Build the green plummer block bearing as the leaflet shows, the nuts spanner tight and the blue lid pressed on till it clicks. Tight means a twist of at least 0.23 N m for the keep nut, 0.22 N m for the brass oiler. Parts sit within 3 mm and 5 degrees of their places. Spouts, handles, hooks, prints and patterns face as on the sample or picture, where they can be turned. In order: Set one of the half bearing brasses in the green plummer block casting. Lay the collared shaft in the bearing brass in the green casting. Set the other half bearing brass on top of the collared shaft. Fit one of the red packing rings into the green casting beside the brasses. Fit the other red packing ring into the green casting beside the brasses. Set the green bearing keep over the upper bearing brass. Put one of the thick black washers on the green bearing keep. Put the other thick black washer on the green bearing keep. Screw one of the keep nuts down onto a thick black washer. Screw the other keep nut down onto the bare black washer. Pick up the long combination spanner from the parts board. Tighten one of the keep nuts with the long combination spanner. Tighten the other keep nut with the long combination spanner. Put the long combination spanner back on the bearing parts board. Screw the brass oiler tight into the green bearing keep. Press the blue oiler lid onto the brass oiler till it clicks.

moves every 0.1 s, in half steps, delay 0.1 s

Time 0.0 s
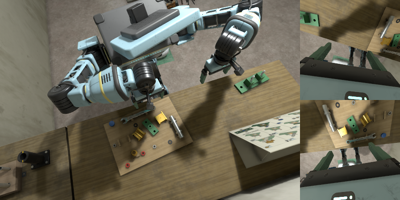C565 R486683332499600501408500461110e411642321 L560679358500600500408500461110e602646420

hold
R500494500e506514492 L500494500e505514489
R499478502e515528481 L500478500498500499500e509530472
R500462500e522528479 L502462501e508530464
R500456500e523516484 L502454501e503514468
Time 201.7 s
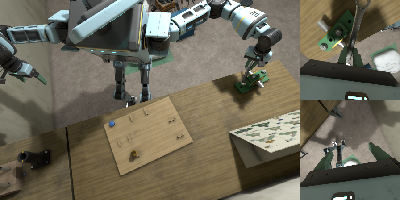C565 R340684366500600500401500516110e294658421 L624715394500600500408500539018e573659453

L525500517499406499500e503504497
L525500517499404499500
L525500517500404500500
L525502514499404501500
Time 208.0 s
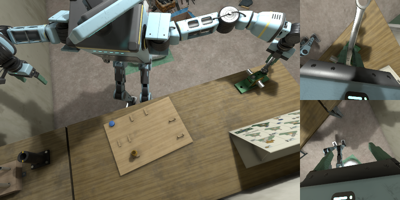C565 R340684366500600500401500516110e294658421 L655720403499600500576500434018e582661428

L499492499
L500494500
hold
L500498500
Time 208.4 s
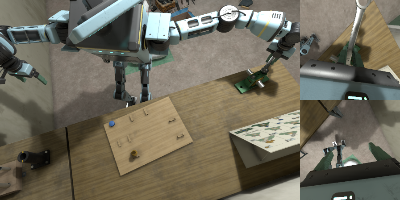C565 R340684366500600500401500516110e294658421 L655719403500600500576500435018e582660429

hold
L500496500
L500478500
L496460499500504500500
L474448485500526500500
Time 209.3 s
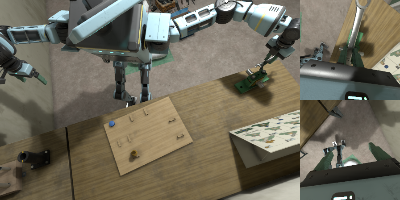C565 R339684366500600500401500516110e294658421 L644707395501600500542500409018e579654437

L416506441501594501500
L416506441499594501500
L416506441499592501500
L416506441500594500500
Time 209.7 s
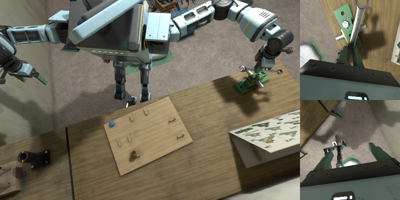C565 R340684366500600500401500516110e294658421 L625709382500600500473500404018e577653443

L417506440500594500500e505512494
L419506441500592500500e508514488
L416506441501592501500e509512481
L416506441501592501500e511508472
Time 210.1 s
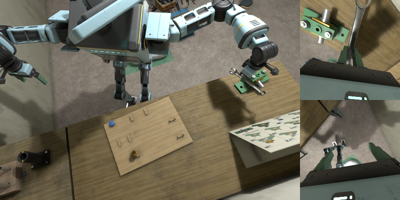C565 R340684366500600500401500516110e294658421 L607710369501600500417500444018e577655442

L417506440500592500500e514512467
L419506441500592500500e514512467
L417506443500594500500e514512457
L419504444500592500500e514512451
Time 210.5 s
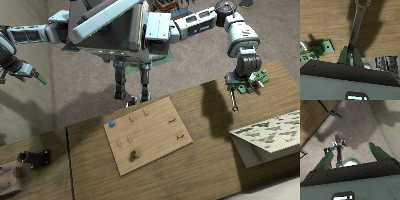C565 R340684366500600500401500516110e294658421 L589712356501600500401501512018e580657435

L419504444500590500500e514514443
L417506443501592501500e513518434
L417506443501592501500
L416504447500592500500
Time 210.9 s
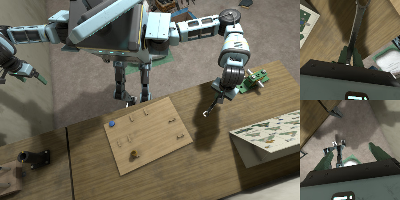C565 R340684366500600500401500516110e294658421 L571713344500600500432500573018e583661422

L414506453500592500500
L413506460500592500500
L411506464500592500500
L410504468499592501500
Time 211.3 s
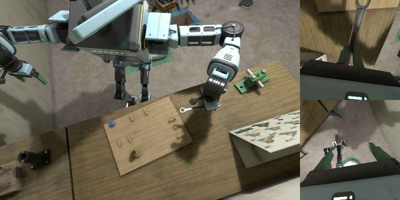C565 R340684366500600500401500516110e294658421 L551714334501600500497500600018e584664406

L408504474500590500500
L405504480500590500500
L401506485501592501500
L402506490500592500500e476520425
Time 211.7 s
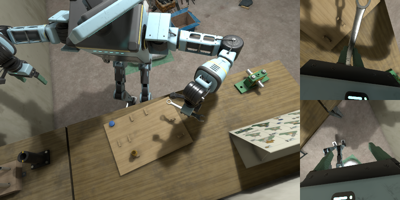C565 R340684366500600500401500516110e294658421 L530715329500600500561500579018e581668390

L399506496500592500500e468514421
L398504500500592500500
L396504506500592500500
L394506511500590500500
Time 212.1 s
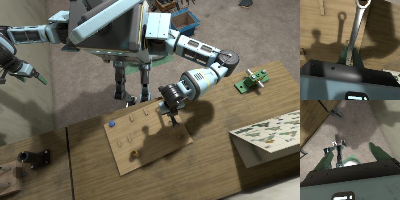C565 R340684366500600500401500516110e294659421 L508716328500600500598500519018e574672372

L395506513501590501500
L393506515501592501500e427514419
L390506515500592500500e420510421
L393504515500590500500e415510427
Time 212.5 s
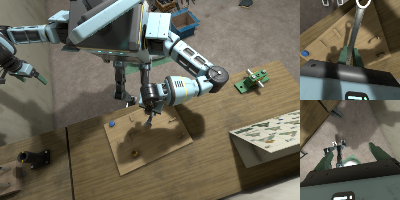C565 R340684366500600500401500516110e294658421 L484718331500600500588500452018e560676354

L396508515500588500500e411512434
L416522511500572500500
L440540508500552500500
L468556503500528503500
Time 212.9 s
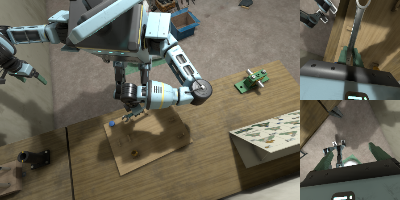C565 R339685366500600500401500516110e294658421 L464722334501600500545500411018e542679340

L487564502501510501500
L500554500500502500500
L501544499
L500532500
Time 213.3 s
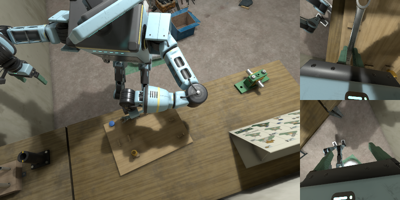C565 R340684366500600500401500516110e294658421 L461734335500600500537500407018e538686339

L501522501
L501512501
hold
hold
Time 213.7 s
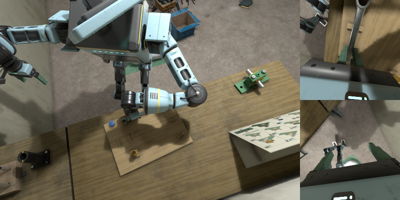C565 R340684366500600500401500516110e294658421 L461739335500600500537500407018e539689340

L499498499500500500510
L499500499500500500509
L500500500
hold
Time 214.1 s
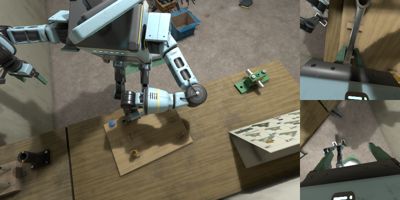C565 R340684366500600500401500516110e294658421 L461739335500600500537500407027e539689340

L500496500
L500480500
L500458500500498500517
L500428497500490500500
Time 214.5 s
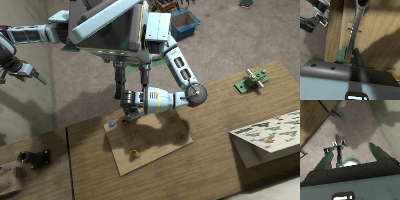C565 R340684366500600500401500516110e294658421 L461735335500600500537500407027e539688340

L501410493500478500500
L502434483500450500500e497462492
L501474472500424500500e498480496
L501496466501410501500
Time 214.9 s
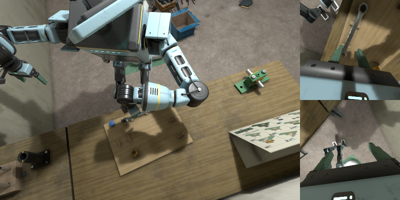C565 R340684366500600500401500516110e294658421 L461721332500600500562500421044e538680338

L501502466501408501500
L501502466500406500500
L501502469500408500500
L501502469500408500500
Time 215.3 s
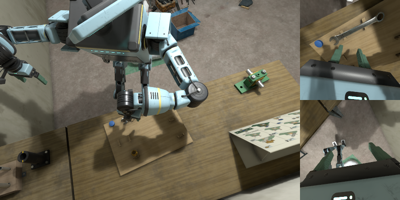C565 R340684366500600500401500516110e294658421 L461721324500600500598500479044e537680337

L501502466500408500500e497500497
L501502466500408500500e496496496
L501502466500408500500
L499502467500408500500
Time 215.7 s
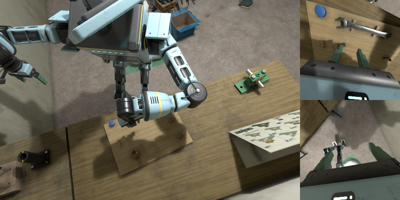C565 R340684366500600500401500516110e294658421 L461721317500600501588500547044e536680337

L501502469500408500500
L502502467497408500500
L501502466497406500500
L499502467500408500500e490500496
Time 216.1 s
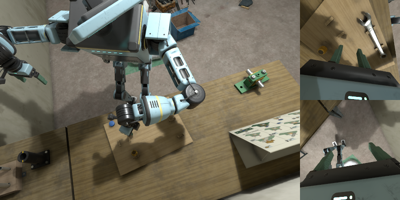C565 R340684366500600500401500516110e294658421 L462722310500600500536500593044e534682336

L501502466501408501500e490498496
L501502466500406500500e490500496
L501502466500408500500
L501500466499408501500
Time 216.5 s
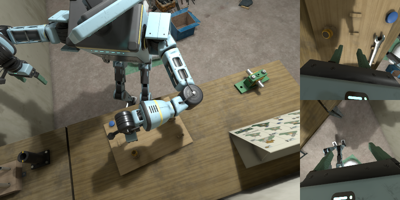C565 R340684366500600500401500516110e294658421 L462722303500600500468500595044e531682335

L502502467499408501500
L501502469500408500500
L499502467500408500500
L501502466500408500500e486498495
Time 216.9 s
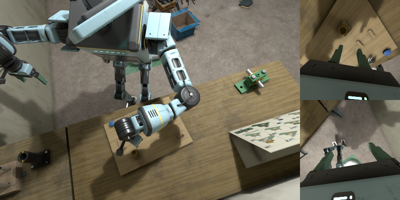C565 R340684366500600500401500516110e294658421 L462722295500600500414500551044e528683334

L501502469500408500500e486498495
L501502466499406501500e484500494
L501504466499408501500
L501500466500412500500
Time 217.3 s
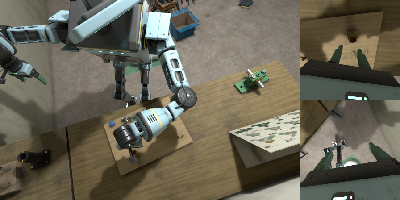C565 R340685366500600500401500516110e294658421 L462723288500600500401500484044e525683333

L501502472500420500500
L502508480500440500500
L501512487500464500500
L500506494499484501500
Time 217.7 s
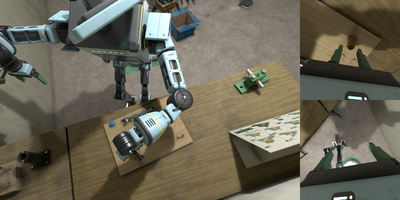C565 R340684366500600500401500516110e294658421 L462724282500600500423500436044e520685332

L499502499
L500500500
hold
L500502500
L499512501
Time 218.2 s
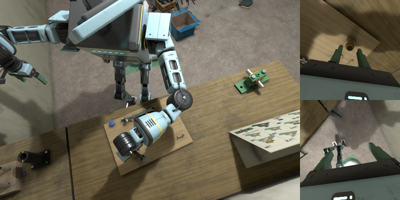C565 R340684366500600500401500516110e294658421 L462725282500600500426500433044e520685332

L497522503
L497528503
L497528500
L500528500
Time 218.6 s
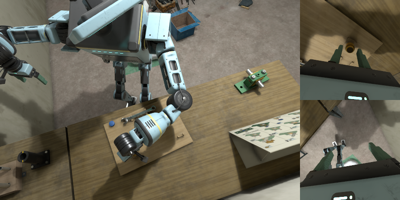C565 R340684366500600500401500516110e294658421 L462730282500600500426500433044e520687333

L500524500
L500516500
hold
hold
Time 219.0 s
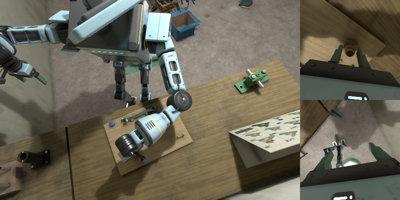C565 R340684366500600500401500516110e294658421 L462734282500600500426500433044e520690333

hold
L500498500500500500479
hold
hold
hold
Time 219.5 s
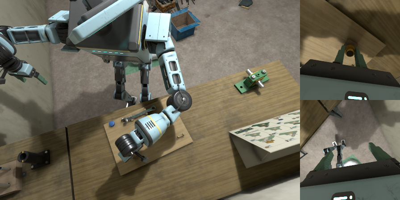C565 R340684366500600500401500516110e294658421 L462734282500600500426500433029e520690333

hold
L500500500500500500492
L500488500e501484496
L500468500e500478494
L506438502500498500500e502472494
L512410508500494500500e509454492
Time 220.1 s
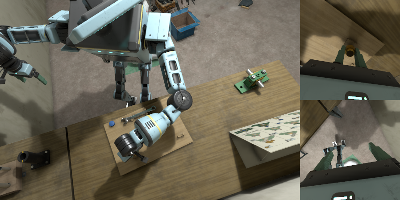C565 R340684366500600500401500516110e294658421 L462731282500600500426500433029e520687333

L538410523500482500500e547432501
L576444546501466499500e591450524
L606478562503454500500e610492544
L616492568501450501500
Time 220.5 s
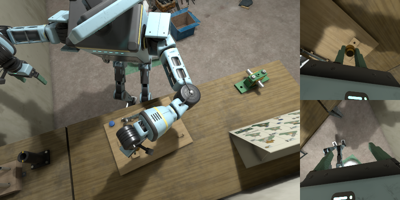C565 R339685366500600500401500516110e294658421 L470714287500600499436500423029e531677334

L616496568500448500500
L613496568501448499500
L613496568501448499500
L615496570503448500500
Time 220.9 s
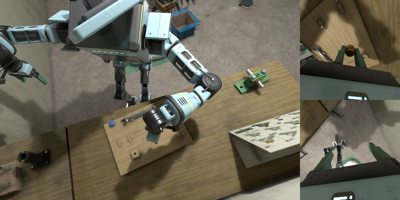C565 R340684366500600500401500516110e294658421 L495713302500600499469499405029e555678349

L613496568501450501500
L616496568500448500500
L613496568501448499500
L613494568501450499500
